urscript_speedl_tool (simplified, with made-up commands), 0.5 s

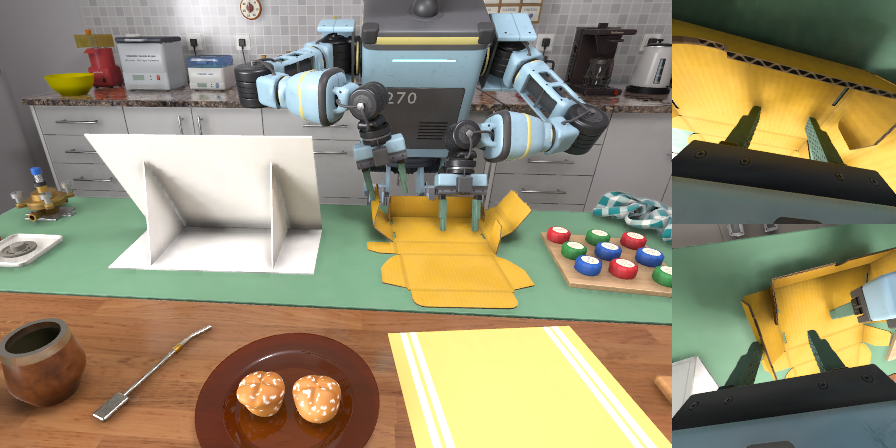R 120 344 866, 25 97 -2, 97 -25 -4, 64. L 289 424 847, -1 92 -40, 100 0 -4, 63. Base. Camera 442, 0 44 90, 100 0 0

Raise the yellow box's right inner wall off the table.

right: speedl(in_tool([-0.002, 0.099, 0.008, -0.38, -0.01, 0.00]), a=5)
right: rq_move(106)
left: speedl(in_tool([0.000, 0.000, 0.000, 0.00, 0.00, 0.00]), a=5)
left: rq_move(107)
set_base([0.000, 0.000, 0.000])
